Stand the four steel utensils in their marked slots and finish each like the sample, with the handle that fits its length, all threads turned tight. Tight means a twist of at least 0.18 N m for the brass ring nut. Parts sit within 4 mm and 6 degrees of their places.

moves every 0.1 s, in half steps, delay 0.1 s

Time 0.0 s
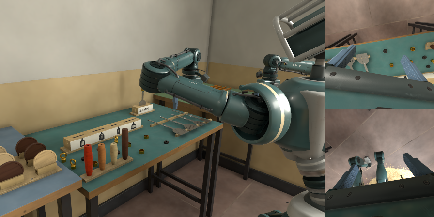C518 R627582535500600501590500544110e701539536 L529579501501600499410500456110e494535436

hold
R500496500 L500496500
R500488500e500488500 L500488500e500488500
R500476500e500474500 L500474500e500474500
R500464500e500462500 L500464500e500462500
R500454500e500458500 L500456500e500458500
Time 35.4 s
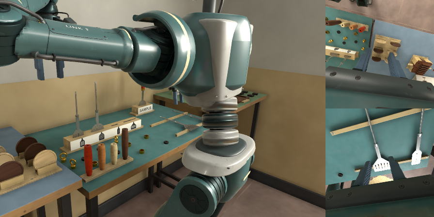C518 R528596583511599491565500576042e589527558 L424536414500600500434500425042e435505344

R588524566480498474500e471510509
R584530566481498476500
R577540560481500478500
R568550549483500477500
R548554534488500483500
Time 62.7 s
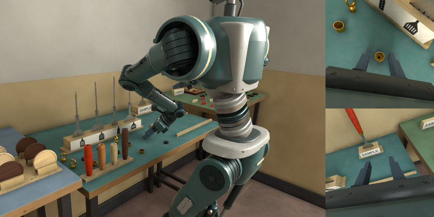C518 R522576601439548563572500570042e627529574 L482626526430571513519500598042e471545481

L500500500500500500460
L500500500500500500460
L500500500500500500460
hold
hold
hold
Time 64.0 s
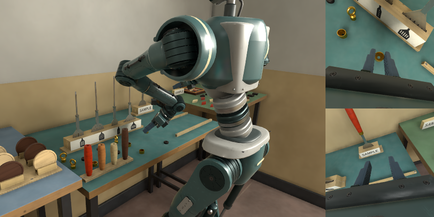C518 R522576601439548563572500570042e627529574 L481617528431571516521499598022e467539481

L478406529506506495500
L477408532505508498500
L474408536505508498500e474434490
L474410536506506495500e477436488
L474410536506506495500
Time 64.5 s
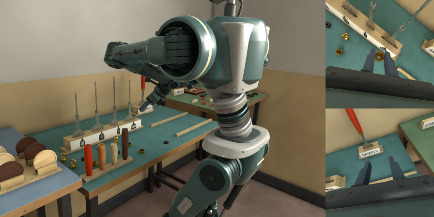C518 R522577601439548563572500570042e627529574 L475591536436573524527492596022e457522478

L473410538506506495500
L471410539506506495500
L471412537506508495500
L472416535507508497500
L477432528505504498500
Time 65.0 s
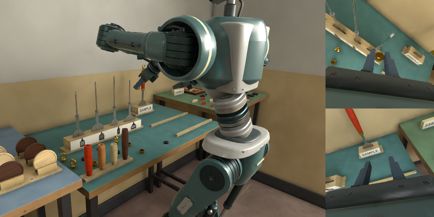C518 R522576601439548563572500570042e627529574 L468566546441574533532485593022e452508473

L485454520
L491476510
L497494503
hold
L500502500500502500500
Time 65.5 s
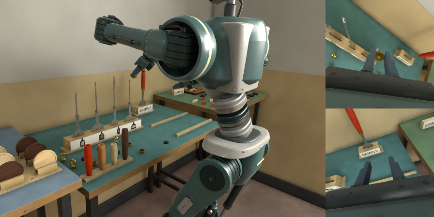C518 R522576601439548563572500570042e627529574 L464555551443574535534482592022e451503472

hold
hold
hold
L496500502
L490502502
L488502503
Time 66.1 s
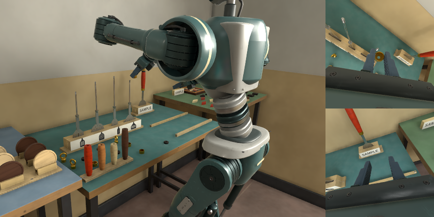C518 R522576601439548563572500570042e627529574 L464555551443574536535482592022e451503471

L490502502
L491502504
L491502504
L491502504
L490502502
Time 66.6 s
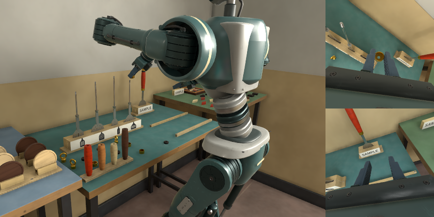C518 R522576601439548563572500570042e627529574 L461556552443574536535482592022e450504471

L490504502
L491504504
L493506503
L495506502
L494508501
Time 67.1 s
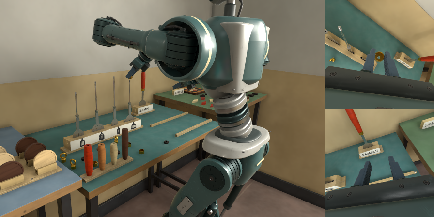C518 R522576601439548563572500570042e627529574 L458557552443574536535482592022e450504470

L496508500
L498510501
L500510500
L500510500
L499512498
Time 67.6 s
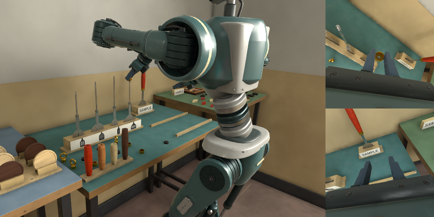C518 R522576601439548563572500570042e627529574 L457560553443574536535482592022e450506470

L498512496
L499512498
L500510500
L500510500
L500506500
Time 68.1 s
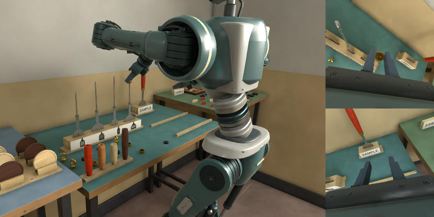C518 R522576601439548563572500570042e627529574 L457563552443574536535482592022e449507470

hold
L500500500
hold
L500502500
L500512500495500504500
L501528502489500509500e519500524
L503540503484500514500e528506534
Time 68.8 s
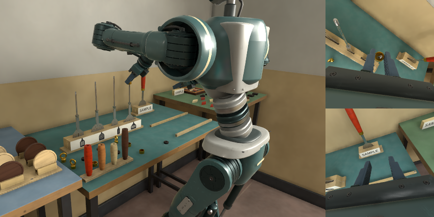C518 R522576601439548563572500570042e627529574 L457565552442574535535484592022e450508471

L503544503483500516500
L503550501486500513500
L501554502492500508500
L501556502497500503500
L500558500
